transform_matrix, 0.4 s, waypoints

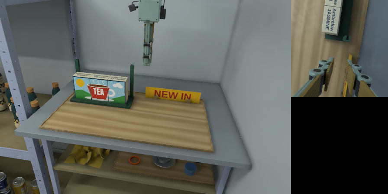R 992 -184 228, -1 1 -100, 100 1 -1, 30. Camera 116 -294 520, 87 11 -48, 15 -99 5
matrix: -0.010 1.000 -0.006 0.992 1.000 0.010 0.009 -0.184 0.009 -0.006 -1.000 0.228; gripper: 0.030

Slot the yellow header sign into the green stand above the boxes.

matrix: -0.009 1.000 0.002 1.036 1.000 0.009 0.000 -0.299 0.000 0.002 -1.000 0.126
